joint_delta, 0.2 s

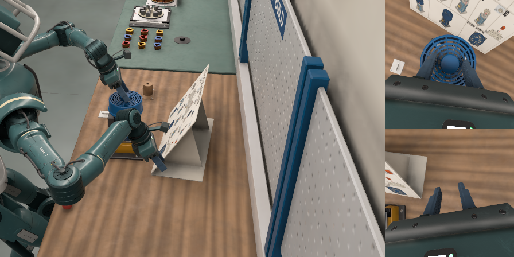R joints 91 88 -84 126 -111 79 56, 428 -403 184, 47 -15 -87, -30 -96 0, 35. L joints 94 15 -79 104 -110 91 67, 465 -37 232, 45 -16 -88, -35 -94 0, 54. Torso joints 336. Base. Camera -164 -1517 1211, 44 69 -57, 86 -50 6

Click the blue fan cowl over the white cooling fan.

R500500500500500500500500 L509498508495510506496500 B500500500
